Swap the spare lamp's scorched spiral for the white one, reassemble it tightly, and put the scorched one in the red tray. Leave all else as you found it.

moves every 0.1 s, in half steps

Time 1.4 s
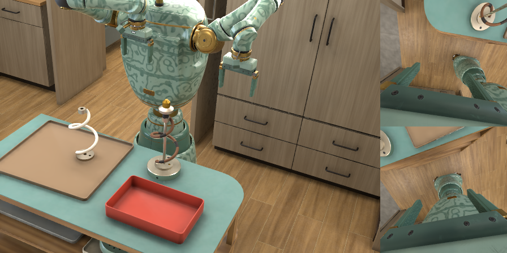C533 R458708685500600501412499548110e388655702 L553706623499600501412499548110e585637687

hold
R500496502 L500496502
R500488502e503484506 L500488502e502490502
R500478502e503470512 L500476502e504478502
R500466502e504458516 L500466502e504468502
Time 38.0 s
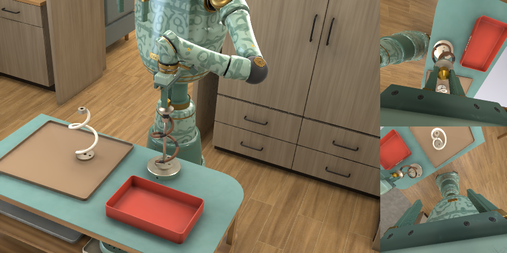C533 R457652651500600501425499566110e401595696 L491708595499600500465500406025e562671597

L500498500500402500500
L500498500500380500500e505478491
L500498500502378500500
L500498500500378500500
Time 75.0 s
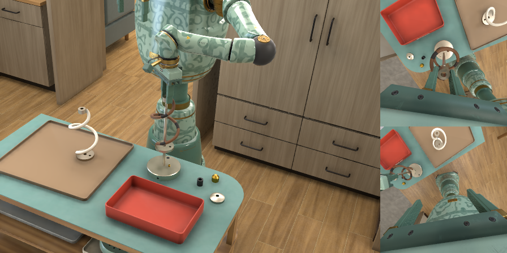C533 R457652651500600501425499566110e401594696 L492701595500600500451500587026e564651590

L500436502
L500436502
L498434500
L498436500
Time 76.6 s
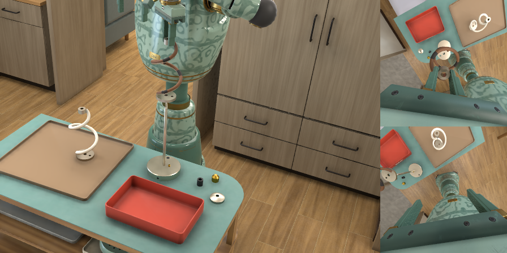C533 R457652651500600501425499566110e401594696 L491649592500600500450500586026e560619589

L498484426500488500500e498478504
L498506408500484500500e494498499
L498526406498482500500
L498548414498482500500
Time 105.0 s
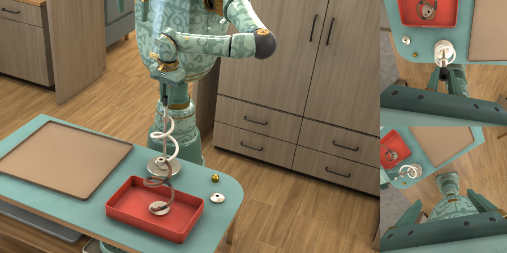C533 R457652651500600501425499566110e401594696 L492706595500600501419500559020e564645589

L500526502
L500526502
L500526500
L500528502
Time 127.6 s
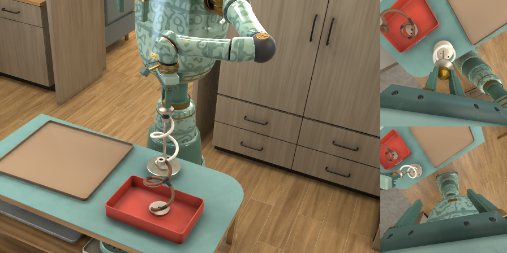C533 R457652651500600501425499566110e401594696 L491707595500600500477500597025e564648590

L500502502500624500500
L500502502500626500500
L500502502500626500500
L500502502500624500500
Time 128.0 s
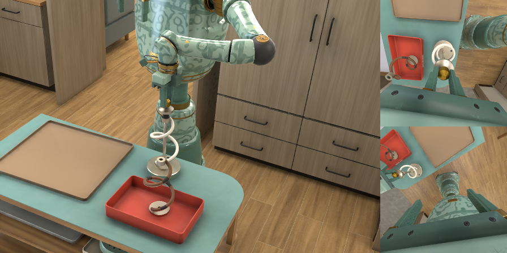C533 R457652651500600501425499566110e401594696 L491707595500600501561500579025e564651590

L500502502500624500500
L500502502500624500500
L500502502500626500500
L500502502500626500500
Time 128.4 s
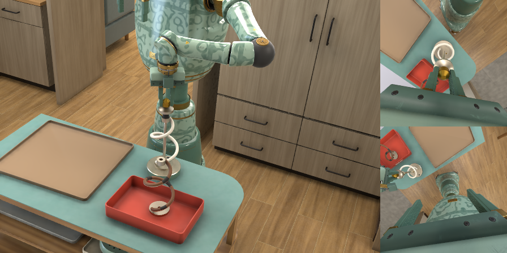C533 R457652651500600501425499566110e401594696 L491707595500600501600500503025e564653591

L500502502500626500500
L500500502500624500500
L500500502500624500500
L500500502500624502500
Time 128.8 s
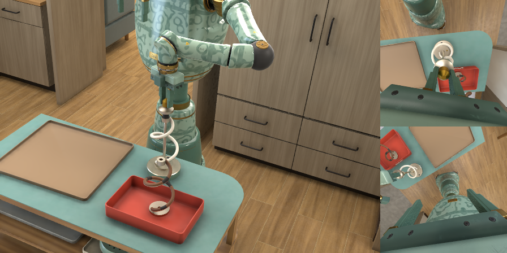C533 R457652651500600501425499566110e401594696 L491707595500600500565500424025e564656591

L500500502500624502500e501522508
L500500502500624500500
L500500502500624500500
L500500502500616500500
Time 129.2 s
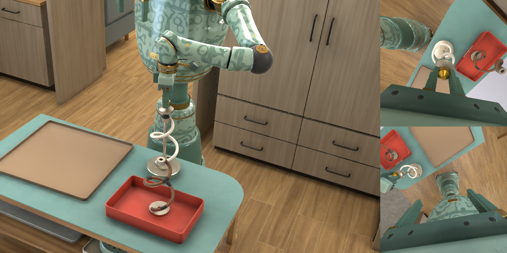C533 R457652651500600501425499566110e401594696 L491707595500600500482500402025e564659593

L500500502500574500500
L500500502500530500500
hold
hold
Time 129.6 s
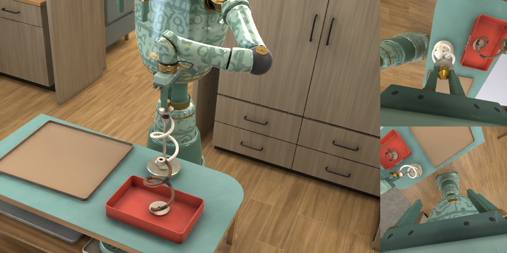C533 R457652651500600501425499566110e401594696 L491707595500600500460500408025e564661593

L500500502500494500512
L500500502500482500500
L500500500500442500500
L500498500500402500500
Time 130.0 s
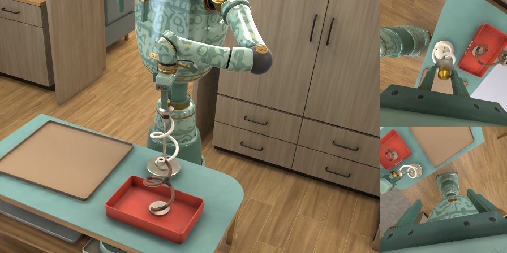C533 R457652651500600501425499566110e401594696 L491708595500600501487501401037e564660593

L500498500500382500500
L500498500500378500500
L500498500500376500500
L500498502500376500500
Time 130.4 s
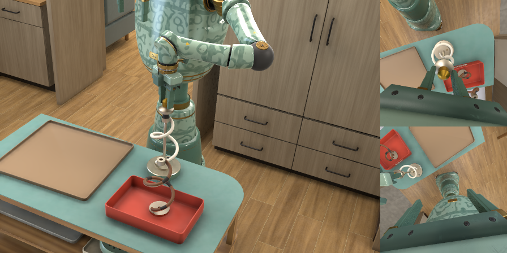C533 R457652651500600501425499566110e401594696 L491707595500600501568500427037e564656592

L500500502500376500500
L500498500500376500500
L500498500500378500500
L500500502500378500500
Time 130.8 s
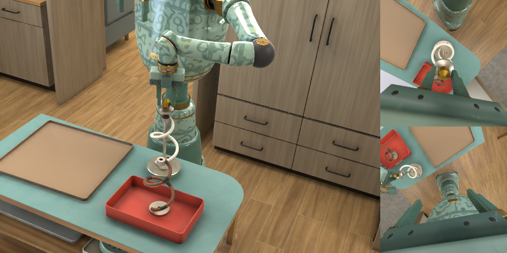C533 R457652651500600501425499566110e401594696 L491707595500600501600500507037e564653591

L500500502500376500500
L500498500500376500500
L500498500500378500500
L500500500500378500500
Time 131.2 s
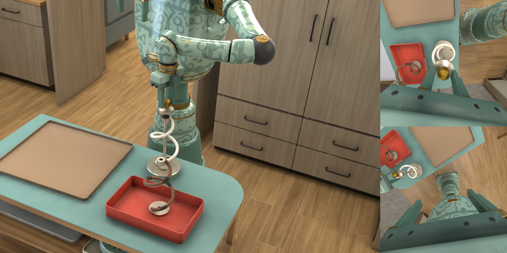C533 R457652651500600501425499566110e401594696 L491707595500600500566500575037e564651590

L502500502502376500500
L500498502502376500500
L500498500500376500500
L500500500500376500500
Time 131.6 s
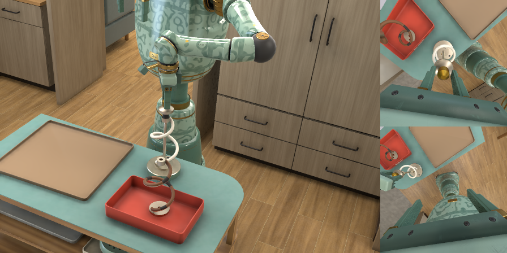C533 R457652651500600501425499566110e401594696 L491707595500600500473500596037e564648590

L500500500500376500500
L500500502500378500500
L500498502500378500500
L500498502502376500500
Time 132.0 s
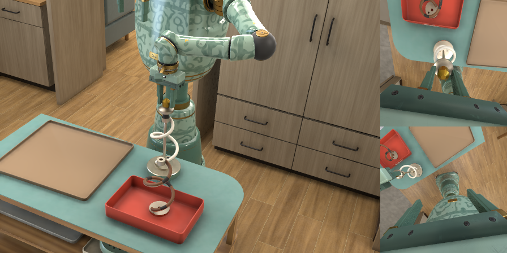C533 R457652651500600501425499566110e401594696 L491707595500600500408500540037e564646589

L500500500502376500500
L500500500500384500500
L500498500500426500500
L500498502500472500500
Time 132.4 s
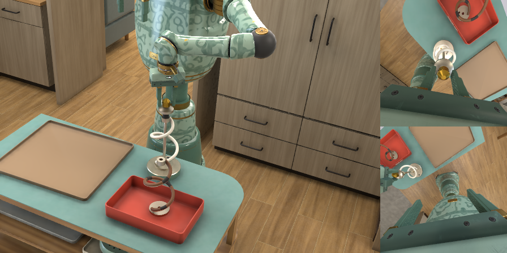C533 R457652651500600501425499566110e401594696 L491707595500600501403500475037e563644589

hold
hold
L502500500500506500483
L502500500500518500500
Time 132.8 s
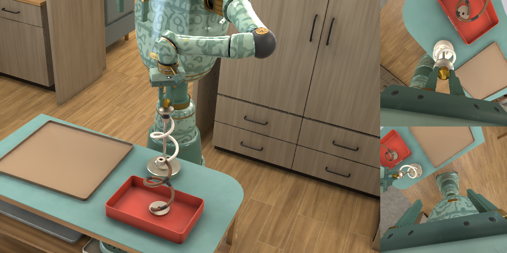C533 R457652651500600501425499566110e401594696 L491707595500600501403500477025e563644589

L502500500500556500500
L502500500500596500500
L500500500500618500494
L500500500500624500500
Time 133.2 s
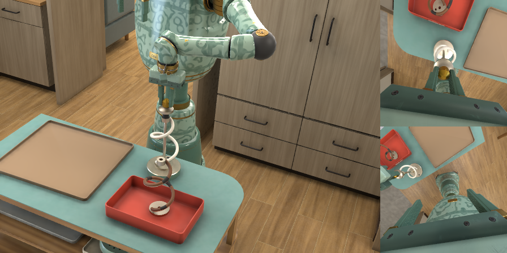C533 R457652651500600501425499566110e401594696 L491707595500600501406500533025e564646589

L500500500500624502500
L500500500500624502500
L500500500500624500500
L500500500500624500500
